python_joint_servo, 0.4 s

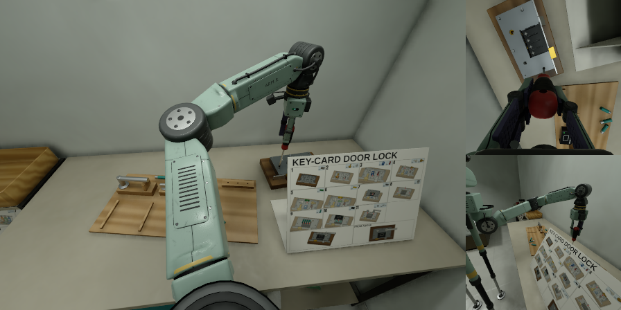R joints -15 105 78 78 -102 -105 39, 741 -250 986, 0 0 -100, -97 26 0, 30. Torso joints 618. Base. Camera 239 -8 1355, 74 -8 -66, -10 -99 0
arm.servo_j([-0.253, 1.826, 1.362, 1.359, -1.781, -1.824, 0.677])
arm.gripper.move(0.030)
torso.move(0.618)
base.move(0.000, 0.000, 0.000)

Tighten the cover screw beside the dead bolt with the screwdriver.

arm.servo_j([-0.238, 1.823, 1.363, 1.342, -1.776, -1.831, 1.664])
arm.gripper.move(0.021)
